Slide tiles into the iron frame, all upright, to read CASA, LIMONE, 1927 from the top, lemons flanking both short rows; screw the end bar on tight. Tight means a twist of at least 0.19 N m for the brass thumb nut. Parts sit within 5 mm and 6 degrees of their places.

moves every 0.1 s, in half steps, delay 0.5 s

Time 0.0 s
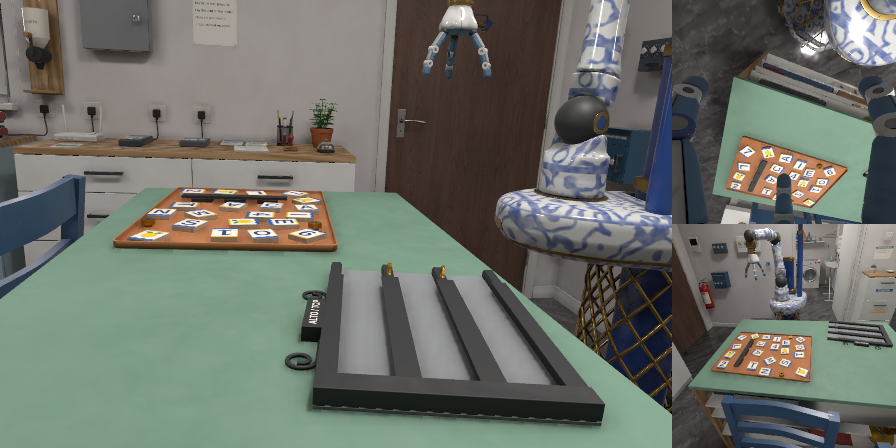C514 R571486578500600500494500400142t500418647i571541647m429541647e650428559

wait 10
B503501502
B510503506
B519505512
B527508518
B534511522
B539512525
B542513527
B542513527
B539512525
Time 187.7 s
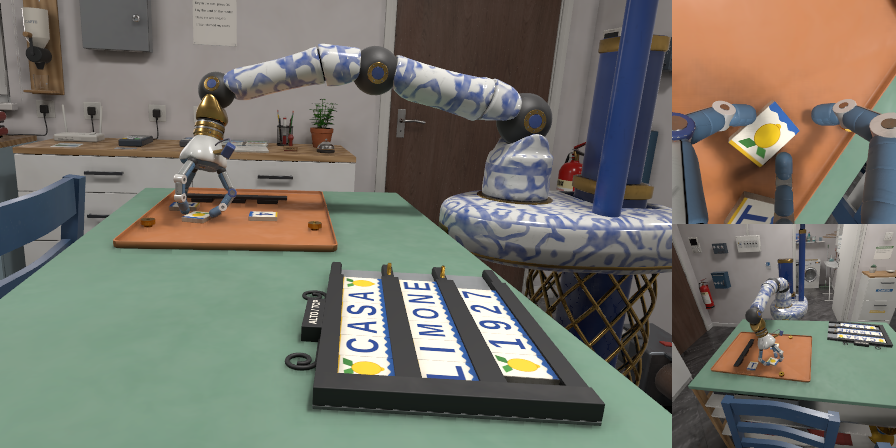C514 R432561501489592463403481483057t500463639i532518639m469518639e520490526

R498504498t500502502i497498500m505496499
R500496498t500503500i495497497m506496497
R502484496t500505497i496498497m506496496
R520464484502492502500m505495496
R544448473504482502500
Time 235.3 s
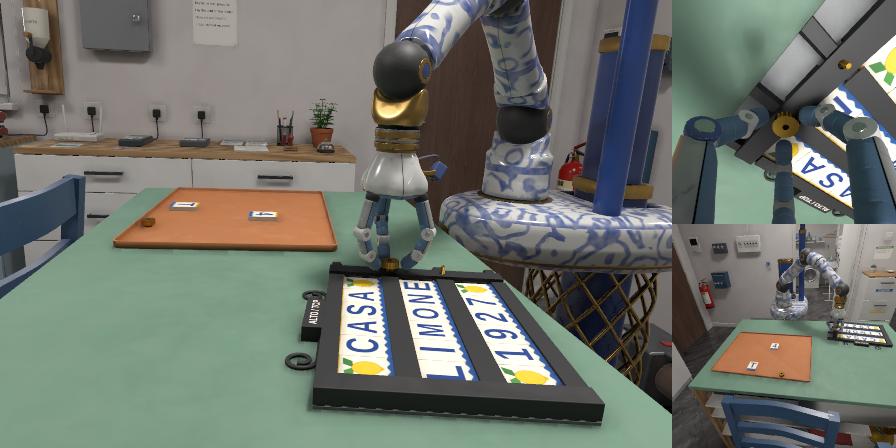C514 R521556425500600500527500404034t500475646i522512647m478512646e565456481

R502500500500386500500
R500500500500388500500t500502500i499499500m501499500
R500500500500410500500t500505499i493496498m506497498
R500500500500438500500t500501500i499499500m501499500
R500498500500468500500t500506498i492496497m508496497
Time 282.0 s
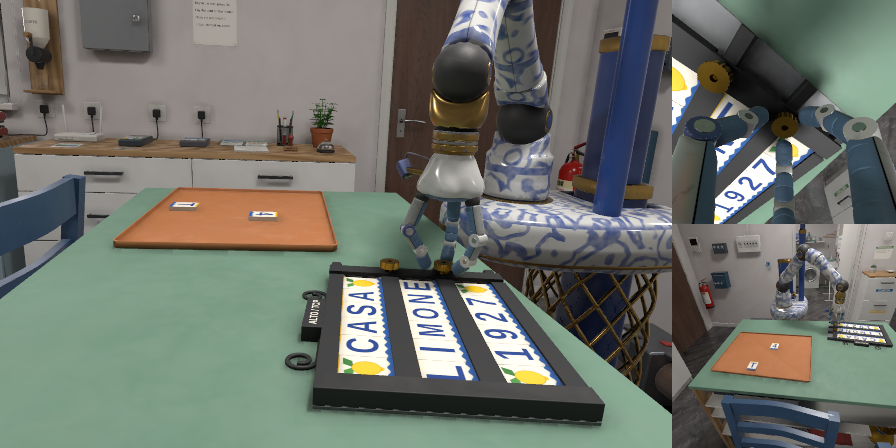C514 R540556424500600500597500524035t500475647i522512646m478513646e567450487

Rm497502502
Rt500501501i499500501m501500501
Rt500504500i495497500m504498500
R498502502t500505500m505497500
R498502502500502500500t500505500i495497500m505497500
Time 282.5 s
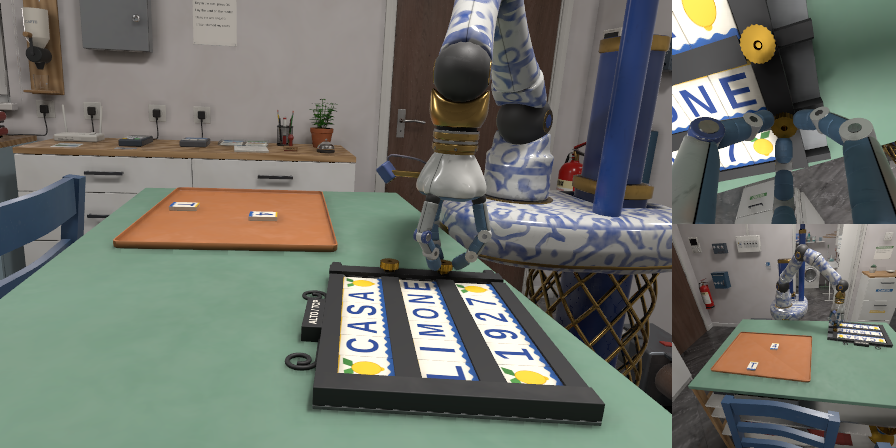C514 R540556424500600500573500568023t500481644i517509644m483510644e564450488

R500500500500506500500t500504498i494497497m506497497
R500500500500514500500t500512494i484491490m516490490
R500500500500528500500t500515492i480489487m521488487
R500498500500560500500
R500498500500592500500t500517491i477489485m523486485
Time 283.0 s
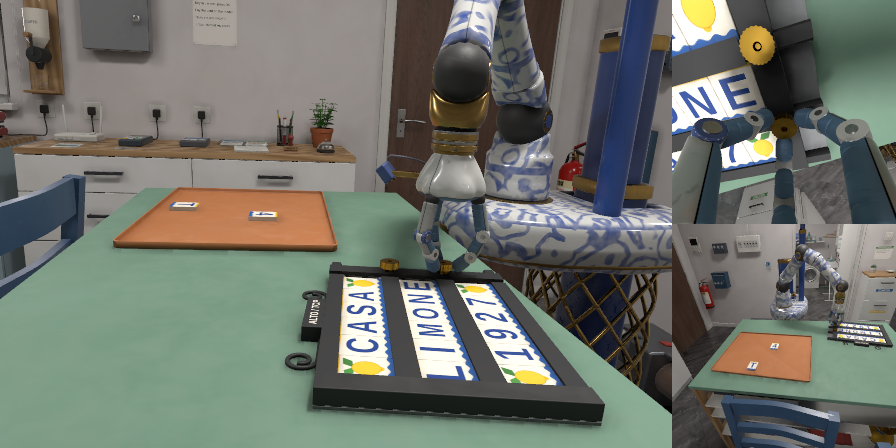C514 R539557424500600500574500568023t500481646i517510647m482510647e564450488

R500498500500606500500t500519490i474488483m525484483
R500498500500608500500t500521487i471486479m528482479
R498498500500610500500t500523486i468485476m530480476e530496483
R498498500500608500500t500524485i467485475m531479475
R500498500502608500500m531478474
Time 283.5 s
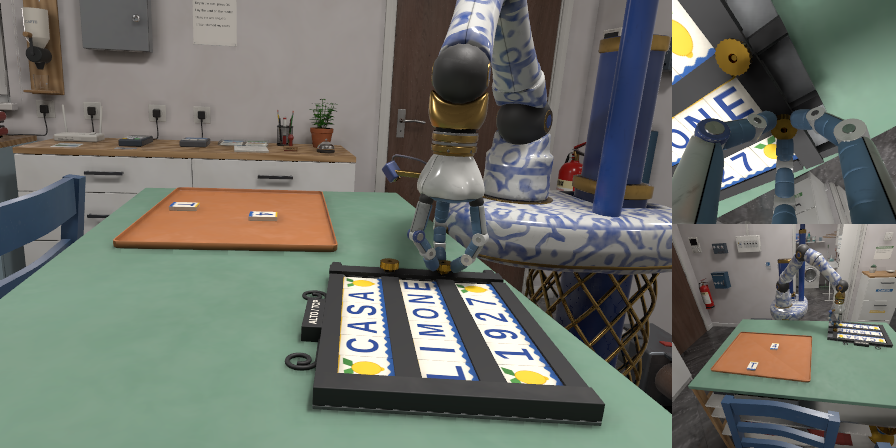C514 R540557424500600500593500537018t500484645i515507646m485510646e566450487

R498498500502608500500i466485474
R498498500500610502500
R498498500500610502500
R496498500502608500500
R496498500502610500500i466487475m530478475e528508481
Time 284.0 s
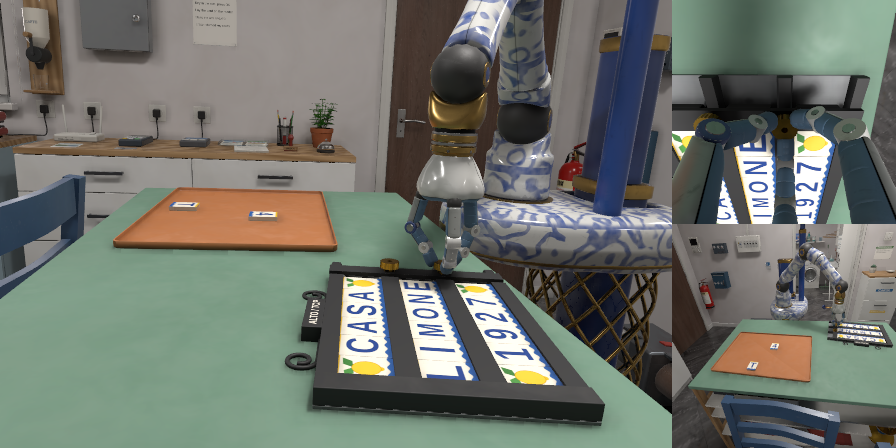C514 R540557424500600500585500447017t500485645i515507645m486510646e573449484

R496498500500608502500
R496498500500608502500
R494498502500610500500
R494498502500610500500
R494498502502610502500e528510481
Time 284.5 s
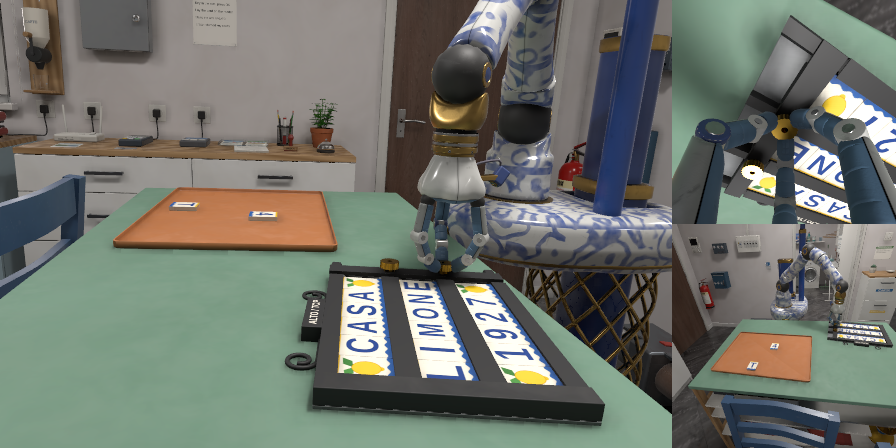C514 R540557424500600500487500401017t500485645i515506645m486510646e579450480

R494498504502610502500
R496498504500608500500i466488475m530478475
R496498506500608500500e528514483
R496500506502608502500
R496498506502610502500
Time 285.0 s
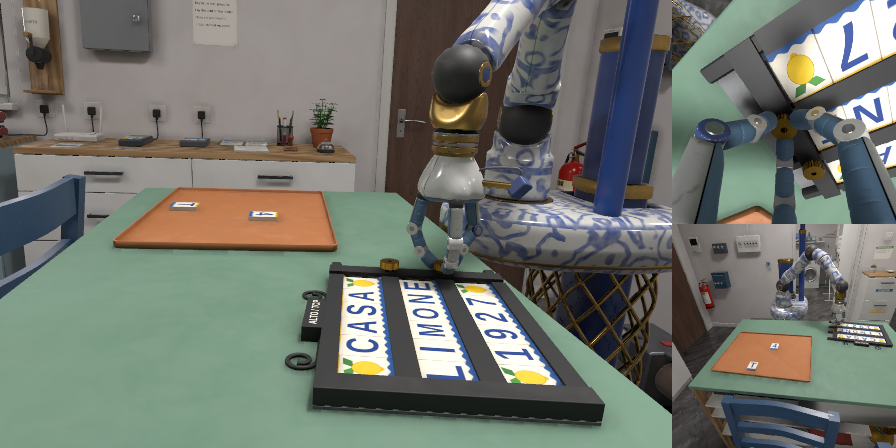C514 R540557423500600500408500461017t500484645i515507645m485509646e586452476

R496498506500608500500
R498498506500608500500i468488476m532481474
R500500506502610500500
R500500506502606500500t500519489i477489484m527486482e528524481
R500498504502588502500t500506497i491496495m510494495
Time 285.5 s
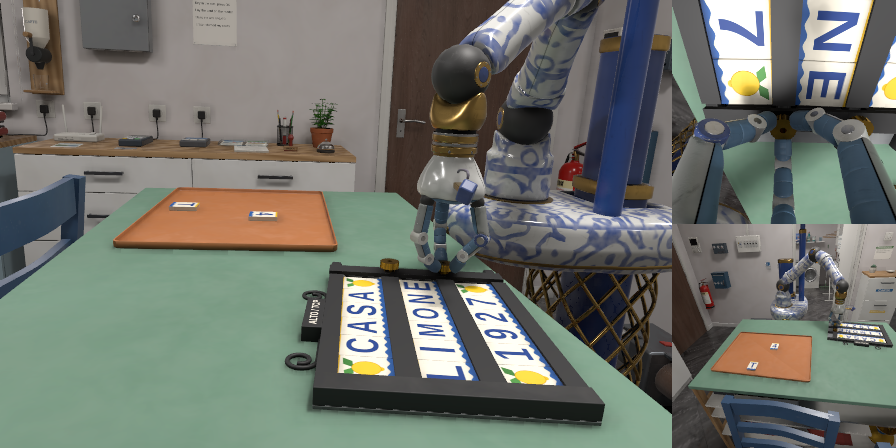C514 R540557423500600500420500560017t500484645i513507645m484508646e594455470

R500498504502564502500t500499500i501500500m500499500
R500498504500530500500t500498500i501500500m499500500
R500498502500500500500t500498500i501501500m499500500
R500498500500472500500t500499500i501501500m499501500
R500498500500446500500t500496500i506504500m497503500
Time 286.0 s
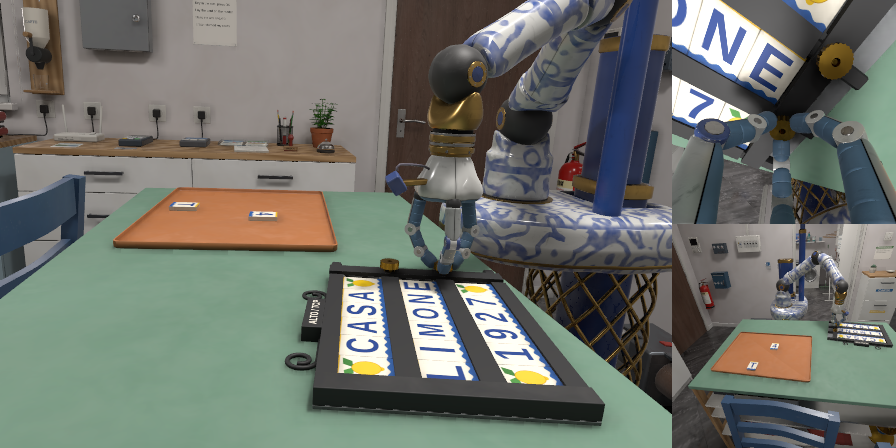C514 R539557423500600500507500600017t500484645i512508645m482507646e600460466

R500498502500418500500t500494500i507503500m497504499
R502500502500394500500t500494501i506503501m498504500
R500500500500386500500t500498501i504501501m500502500e478482516
R500498500500384500500i502501501
R500498500500386498500
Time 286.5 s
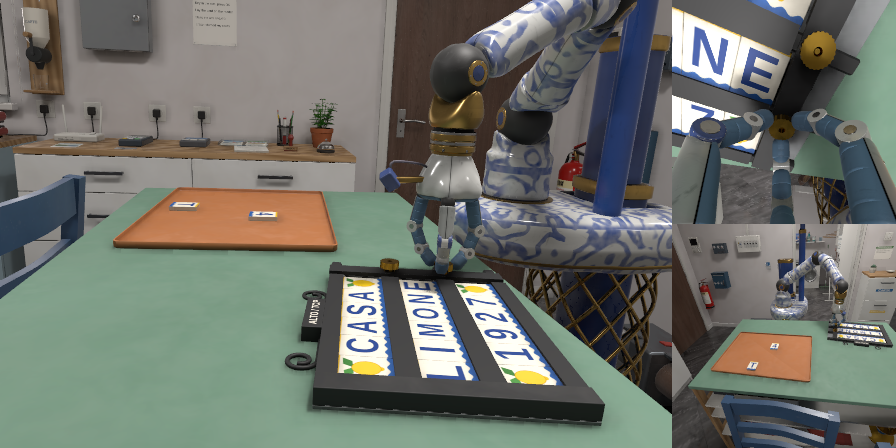C514 R539556424500600500513500599024t500480646i514509645m479508647e602461465

R500498500500386498500m500501500
R500500500500386500500
R502500500500384500500e478488516
R500500500500386498500
R500498500500386498500
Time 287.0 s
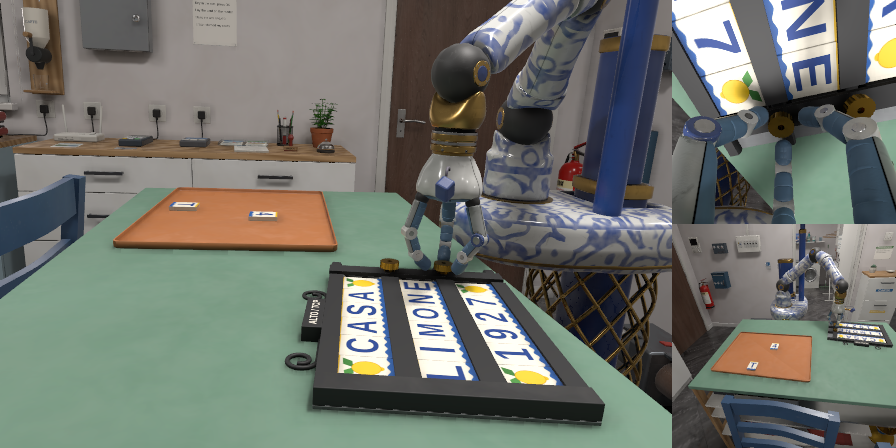C514 R540556424500600500423500563034t500475647i521512646m478512647e596456470

R500498500498386498500
R500498500500384498500e476492516
R500500500500384500500
R500500500500384500500
R500498502500386498500
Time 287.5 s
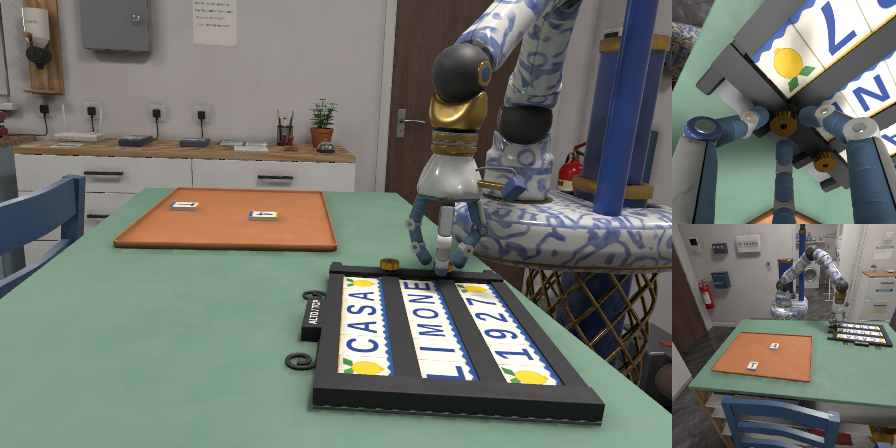C514 R540557424500600500408500460034t500475647i521513646m478513647e588452474

R500498500500384498500
R500500498500384500500e478498514
R500500500500384500500
R500500502500386500500
R500500500500386498500
